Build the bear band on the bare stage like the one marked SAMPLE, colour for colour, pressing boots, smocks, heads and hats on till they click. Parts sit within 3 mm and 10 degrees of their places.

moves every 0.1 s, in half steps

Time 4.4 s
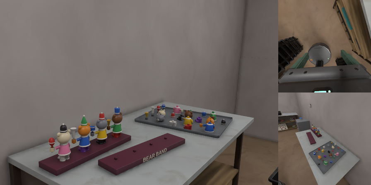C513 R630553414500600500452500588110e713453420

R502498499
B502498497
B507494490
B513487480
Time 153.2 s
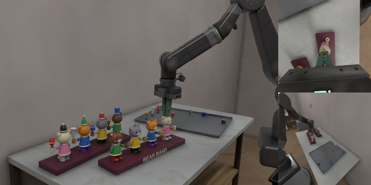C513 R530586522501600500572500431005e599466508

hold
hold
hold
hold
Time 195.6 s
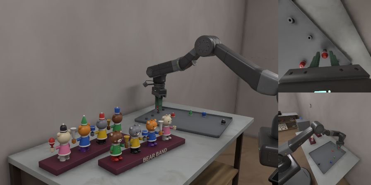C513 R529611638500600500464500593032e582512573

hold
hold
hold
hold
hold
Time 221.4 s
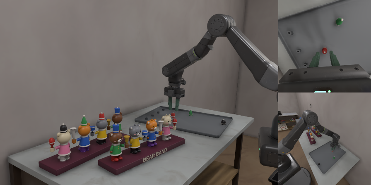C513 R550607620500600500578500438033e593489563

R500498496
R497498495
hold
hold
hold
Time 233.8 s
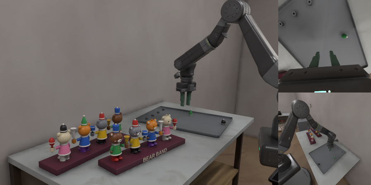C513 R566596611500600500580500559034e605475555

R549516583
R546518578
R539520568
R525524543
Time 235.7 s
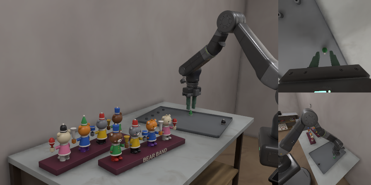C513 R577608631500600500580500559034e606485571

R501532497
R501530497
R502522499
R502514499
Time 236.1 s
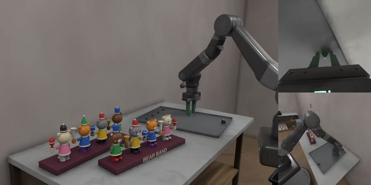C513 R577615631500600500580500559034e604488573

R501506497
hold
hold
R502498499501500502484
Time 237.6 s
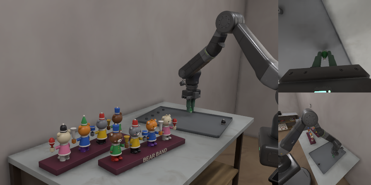C513 R575609626500600500580500559021e604484568

R455462411
R455468406
R454472404
R454474404
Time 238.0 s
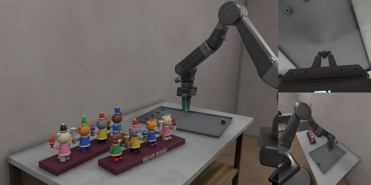C513 R564602606500600501580500559021e602476554

R454474404
R454474404
R454474404
R457472405
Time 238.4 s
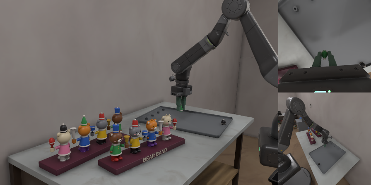C513 R554596584500600501580499559021e600471540

R455472406
R455474406
R455474406
R455474406
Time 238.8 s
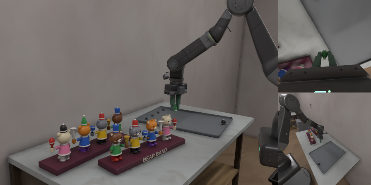C513 R543591564500600501580499559021e600467528

R455474406
R455474406
R455472406
R455474406
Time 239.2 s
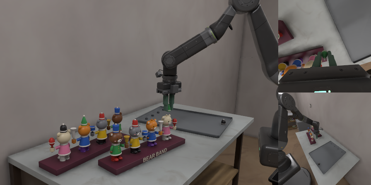C513 R533585542500600501580499559021e599466517

R453474407
R455474406
R456474408
R456478408
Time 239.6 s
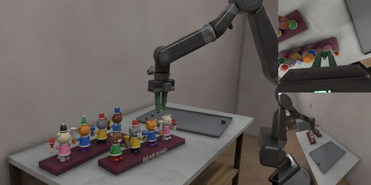C513 R522579522500600501580499559021e597467508

R458488412
R463500422
R478514449
R491522476
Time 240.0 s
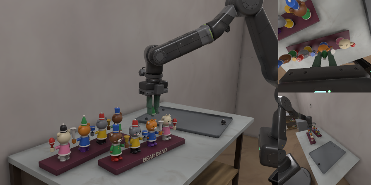C513 R514580505501600501580499559021e592471500

R497514493
R502504499
hold
hold
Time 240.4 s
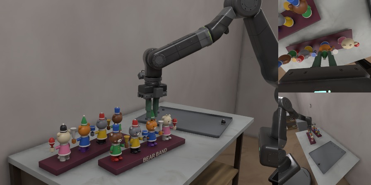C513 R514582504500600500580500559021e591472499

hold
hold
R502498504
R503498505
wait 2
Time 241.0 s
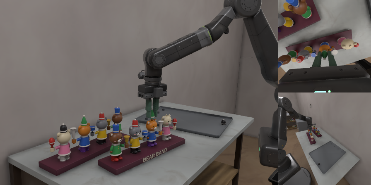C513 R514582504500600500580500559021e591472500

hold
R503502501
R503506501
R503508501
R503508501
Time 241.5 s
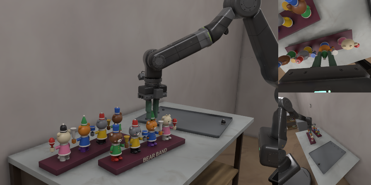C513 R514583504500600500580500559021e591473500

R503506501
R503504501
hold
hold
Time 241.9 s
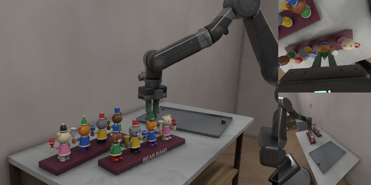C513 R514583504500600500580500559021e590473500

R503504501500470500500
R503504501500440500500
R503504501500420500500
R503504501500406500500
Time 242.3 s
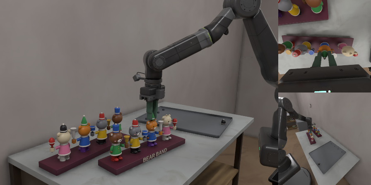C513 R514584504500600500552500585021e591473500

R503504501500398500500
R503504501500394500500
R503504501500394500500
R503502501500398500500
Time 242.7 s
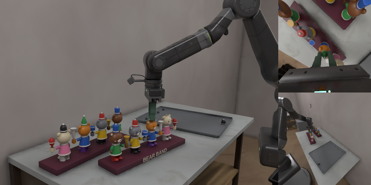C513 R514584504500600500476500597022e590473500

R503498501500408500500
R504498500500422500500
R503498501500452500500
hold
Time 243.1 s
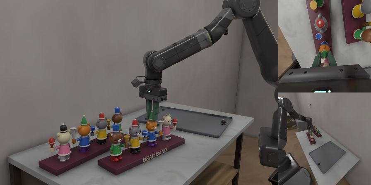C513 R514584505500600500428500570022e590473500

hold
hold
R502500499500510500490
R502504499500518500500
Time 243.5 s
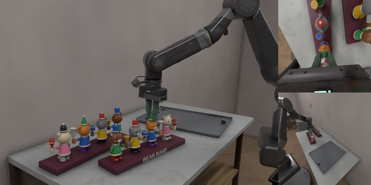C513 R514584505500600500430500571022e590473500

R502508499
R503512501
R503516501500502500500
R502518499
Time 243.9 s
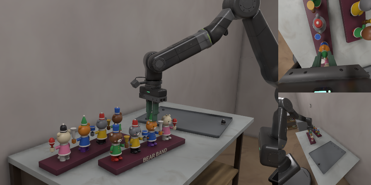C513 R514585505500600500434500575021e590473499

R502520499
hold
hold
R502508499
R502500499
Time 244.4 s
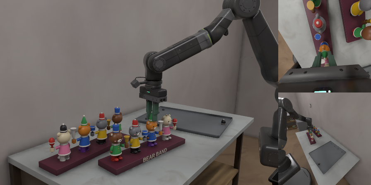C513 R514585505500600500434500575021e590473499

R502496499
R502494499
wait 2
R502494499498500501512
hold
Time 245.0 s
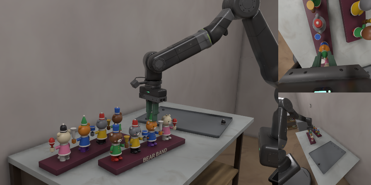C513 R514585505500600500434500575021e590473499

hold
hold
hold
hold
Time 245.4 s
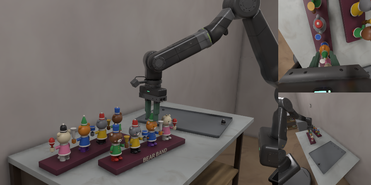C513 R514584504500600500434500575033e590473499

hold
hold
hold
hold
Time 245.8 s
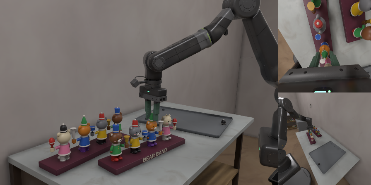C513 R514584504500600500434500575033e590473499

R503476501
R506454504
R521440516500506500500
R539444535500512500500
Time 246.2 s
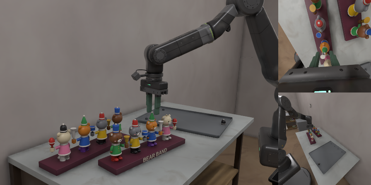C513 R516576506500600500435500576033e595469501

R558472552500516500500
R575504564500522500500
R579520568500524500500
R580522570500526500500
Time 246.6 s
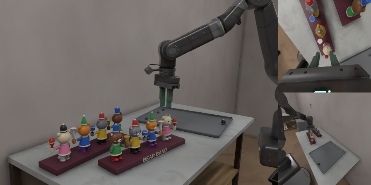C513 R530575519500600500448500585033e605463507

R579524568500526500500
R581524568502528499500
R581524568502528499500
R579524568500528500500
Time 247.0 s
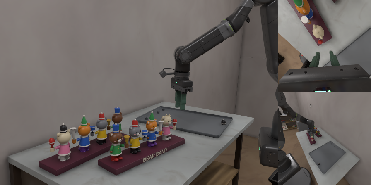C513 R548581534500600500467500594033e613459513

R579524568500530500500
R578524567502530499500
R578524567502530499500
R579524568500530500500
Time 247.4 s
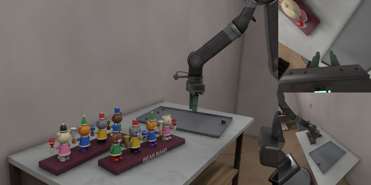C513 R565586549500600500490500599033e618457520

R579524568500530500500
R578526567502530499500
R578526567502530499500
R579524568502528499500
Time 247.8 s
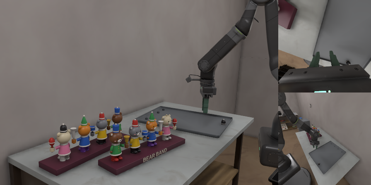C513 R583592564499600500513501599033e620457528

R578524569502528499500
R577524568502526499500
R578526567500526500500
R578526567499524498500
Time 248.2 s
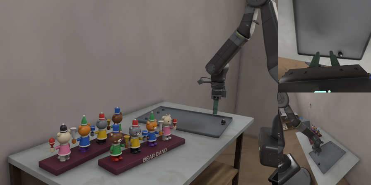C513 R600598580499600499534501594033e623459539

R572528563501520497500
R562528555502518499500
R542528537502514499500
R523524520502508499500
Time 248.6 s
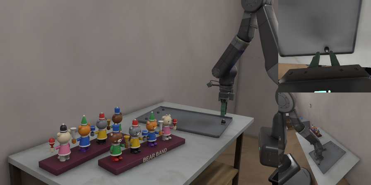C513 R614604591500600499547501588033e625463551

R508514507
R503504501
hold
hold
hold
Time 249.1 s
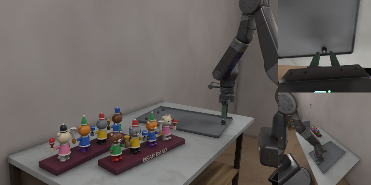C513 R615606593500600500548500588033e624464553

hold
R498498496
hold
R498500496
hold
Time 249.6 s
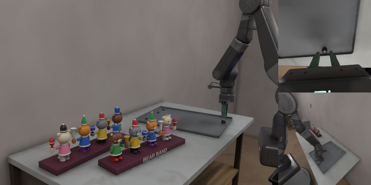C513 R614606592500600500548500588033e624464553

hold
hold
R502508499
R502516499
R502522499
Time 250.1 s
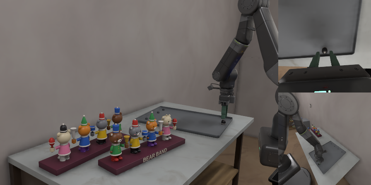C513 R614608592500600500548500588033e623465555

R501524497
R499526498
R499522498
R501516497
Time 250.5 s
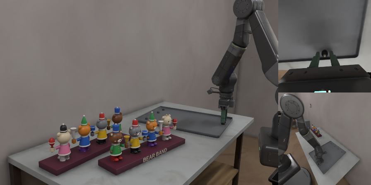C513 R614614592500600500548500588033e619469559

R501510497
R502506499
hold
hold
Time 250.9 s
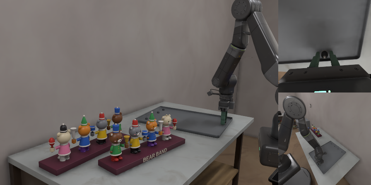C513 R615616592500600500548500588033e618470560

R499498498500500500485
hold
hold
hold
hold
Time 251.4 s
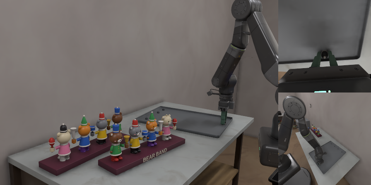C513 R614616592500600500548500588022e618470560

hold
hold
R501498497500500500495
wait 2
R497480495
R488462488
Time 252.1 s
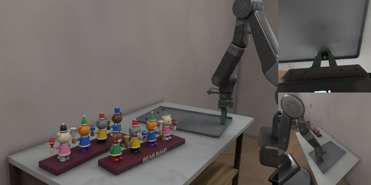C513 R614613592500600500548500588022e619469559

R467454469500502500500
R445454451
R431460440500502500500
R427468435
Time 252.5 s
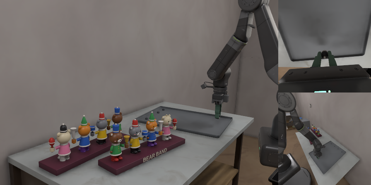C513 R601603581500600500549500587022e619463545

R425472436500502500500
R425472436
R425472436499502503500
R425472436
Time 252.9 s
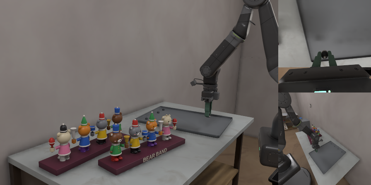C513 R584597567500600501550499586022e617460532

R426472438498502501500
R426472438498504501500
R425472436
R427472435500502500500
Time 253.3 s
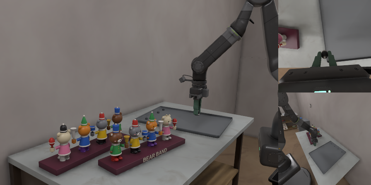C513 R568591553500600500552500585022e615459523

R428472437500502500500
R426474438498502501500
R426474438498502501500
R428472437
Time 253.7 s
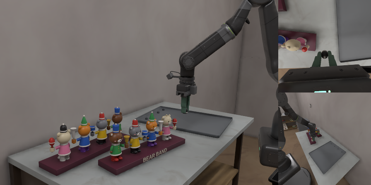C513 R551585539500600500554499584022e611460516

R428470437498502501500
R429472439
R433478443500502500500
R440486449
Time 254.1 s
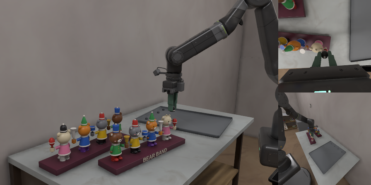C513 R535580526501600500555499584022e606462510

R459498464
R477508480
R491508491
hold
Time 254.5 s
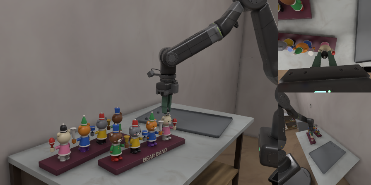C513 R530581521500600500555500584022e601465508

hold
hold
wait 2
R505498502
R506498504
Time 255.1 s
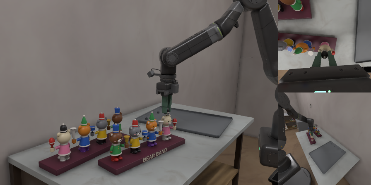C513 R530581522500600500555500584022e601465508

hold
hold
hold
R502502499
R502506499
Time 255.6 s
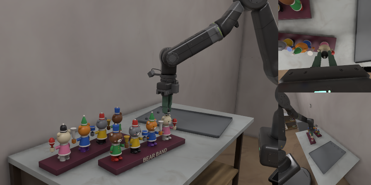C513 R530582522500600500555500584022e601465508

R502508499
R502506499
R503504501
R503504501
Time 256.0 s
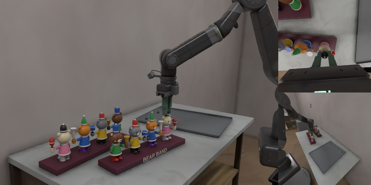C513 R530583522500600500555500584022e600465508

hold
R503504501500502500500
hold
hold
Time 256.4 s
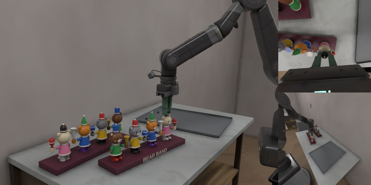C513 R530583522500600500555500583022e600465508

R503504501500528500500
R503504501500560500500
R503504501500582500500
R503504501500594500500
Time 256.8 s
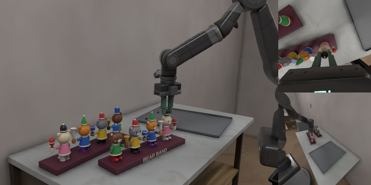C513 R530583522500600500588500548022e600465508

R503504501500602500500
R504504500500604500500
R504502500500604500500
R502502499500604500500
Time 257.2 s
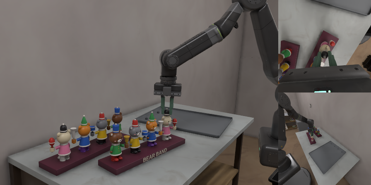C513 R530584522500600500596500471022e600466508

R502500499500594500500
R504500500500578500500
R504500500500546500500
R503500501500516500500
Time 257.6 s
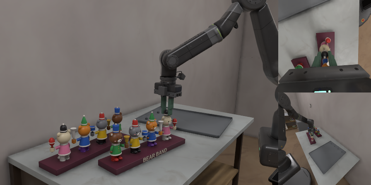C513 R530584522500600500573500432022e600466508

hold
hold
R503500501500492500490
R503504501500484500500
